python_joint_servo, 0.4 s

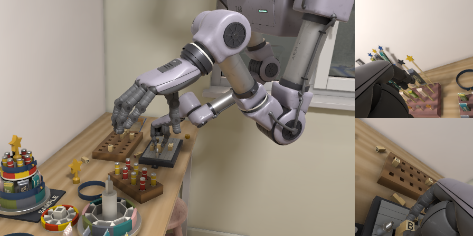R joints -36 0 97 -49 -46 79, 215 -353 74, -1 -10 -100, 64 -77 7, 4, tips 15 33 124, 21 59 126, 5 45 62, -12 43 56, -28 40 51. L joints 3 -5 138 -3 -94 -3, 439 260 394, 17 0 -99, -99 0 -17, 96, tips 15 12 123, 26 -105 124, 5 -106 125, -16 -106 122, -40 -102 103. Torso joints 749. Base. Camera 604 833 620, -34 -88 -33, -94 35 5
right.servo_j([-0.634, -0.002, 1.699, -0.849, -0.802, 1.385])
right.gripper.move(0.004)
right.move_thumb(0.015, 0.033, 0.124)
right.move_index(0.021, 0.059, 0.126)
right.move_middle(0.005, 0.045, 0.062)
right.move_ring(-0.012, 0.043, 0.056)
right.move_little(-0.028, 0.040, 0.051)
left.servo_j([0.052, -0.079, 2.409, -0.058, -1.643, -0.057])
left.gripper.move(0.096)
left.move_thumb(0.015, 0.012, 0.123)
left.move_index(0.026, -0.105, 0.124)
left.move_middle(0.005, -0.106, 0.125)
left.move_ring(-0.016, -0.106, 0.122)
left.move_little(-0.040, -0.102, 0.103)
torso.move(0.749)
base.move(0.000, 0.000, 0.000)

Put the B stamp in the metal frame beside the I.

right.servo_j([-0.630, 0.011, 1.677, -0.838, -0.775, 1.369])
right.gripper.move(0.000)
right.move_thumb(0.018, 0.047, 0.119)
right.move_index(0.020, 0.044, 0.120)
right.move_little(-0.028, 0.041, 0.051)
left.servo_j([0.052, -0.078, 2.409, -0.058, -1.643, -0.056])
